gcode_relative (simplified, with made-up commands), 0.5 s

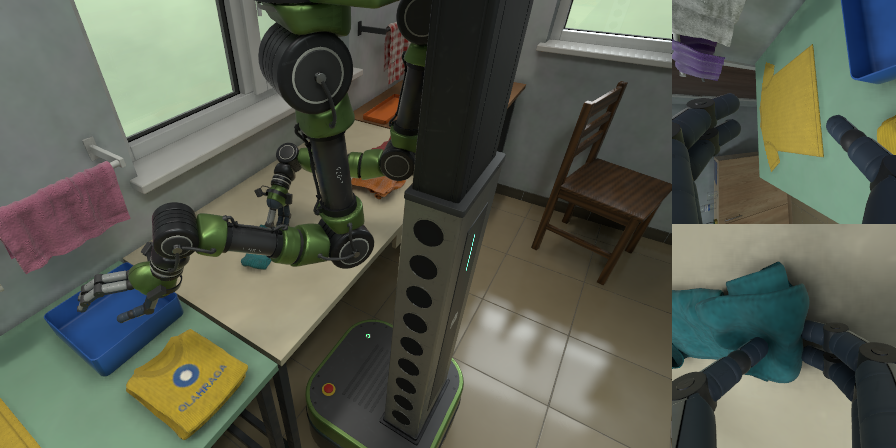R 409 19 171, -6 28 -96, 21 -93 -29, 25, tips 0 -22 145, 12 20 147, -12 21 147. L 333 561 388, 57 69 -44, -14 -45 -88, 70, tips 0 44 146, 12 -44 147, -12 -43 147. Base. Camera -326 715 979, 46 -64 -62, -82 -57 -3

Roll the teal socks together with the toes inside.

T1 G91 G1 X-1.0 Y3.4 Z0.2 A3.0 B0.9 C0.3 S0.0
T1 M100 (thumb) 0.0 26.0 -13.3
T1 M100 (index) 0.0 -23.7 -9.5
T1 M100 (middle) 0.0 -21.6 -9.6
T2 G91 G1 X0.0 Y0.0 Z0.0 A0.0 B0.0 C0.0 S70.0
